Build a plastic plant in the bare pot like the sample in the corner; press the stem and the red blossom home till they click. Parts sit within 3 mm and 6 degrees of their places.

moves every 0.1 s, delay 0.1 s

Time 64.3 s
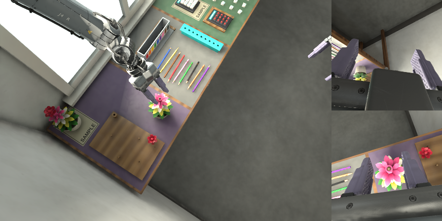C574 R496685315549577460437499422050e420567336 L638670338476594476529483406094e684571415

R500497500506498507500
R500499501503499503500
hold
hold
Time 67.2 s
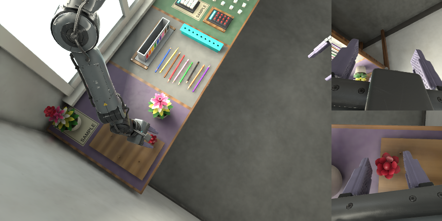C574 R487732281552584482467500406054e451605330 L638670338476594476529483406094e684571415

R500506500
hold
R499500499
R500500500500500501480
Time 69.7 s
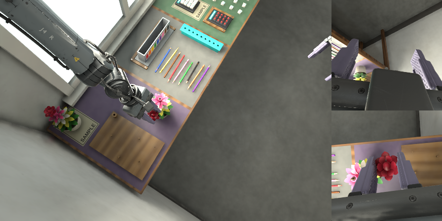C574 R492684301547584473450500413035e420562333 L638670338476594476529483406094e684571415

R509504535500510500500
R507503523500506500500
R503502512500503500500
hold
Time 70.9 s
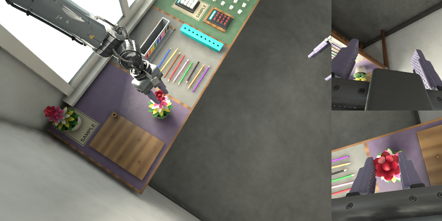C574 R496688315543584467439500421040e420568336 L638670338476594476529483406094e684571415

R499510501
R499508501
R499506501500500500500
R499505502
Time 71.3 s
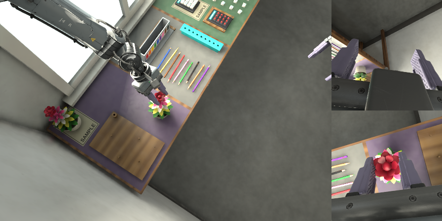C574 R496690315543584467439500421040e421570336 L638670338476594475529483406094e684571415

R500500501
R500496500
R501495500
hold
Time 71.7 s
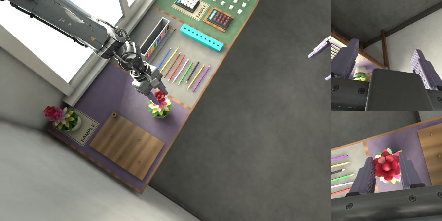C574 R496689316543584467439500421040e421569336 L638670338476594476529483406094e684571415

hold
hold
R499501499
R499504499500500500519
R500503500
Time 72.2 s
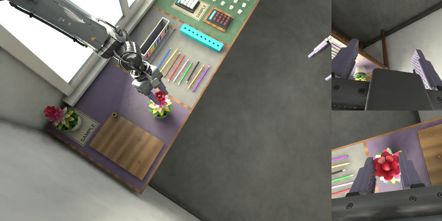C574 R496690315543584467439500421040e421570336 L638670338476594476529483406094e684571415

hold
hold
hold
hold
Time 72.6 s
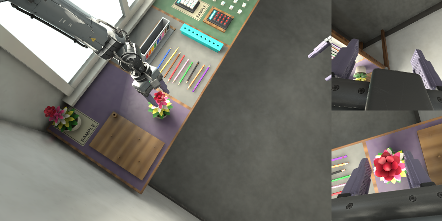C574 R496690315543584467439500421059e421570336 L638670338476594476529483406094e684571415

R500499500
R500491500
R499480500
R495468503
R491460507
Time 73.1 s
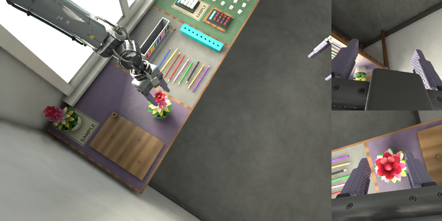C574 R495684316543584467439500421059e419562335 L638670338476594476529483406094e684571415

R487458510
R484462512
R487471510
R492481507
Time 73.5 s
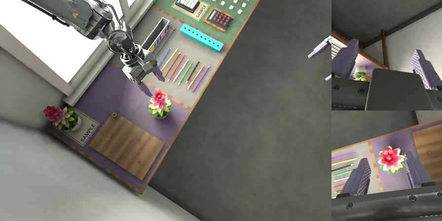C574 R489666320543584467439500421059e418544332 L638670338476594476529483406094e684571415

R496491504
hold
R500500500
hold
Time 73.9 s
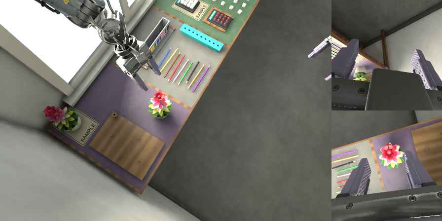C574 R488663321543584467439500421059e419541332 L638670338476594476529483406094e684571415

hold
hold
hold
hold
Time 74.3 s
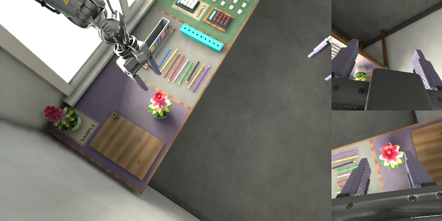C574 R488663321543584467439500421059e419541332 L638670338476594476529483406094e684571415

hold
hold
hold
hold
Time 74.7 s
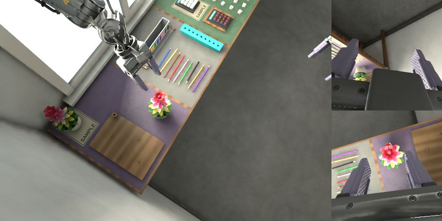C574 R488663321543584467439500421059e419541332 L638670338476594476529483406094e684571415

done
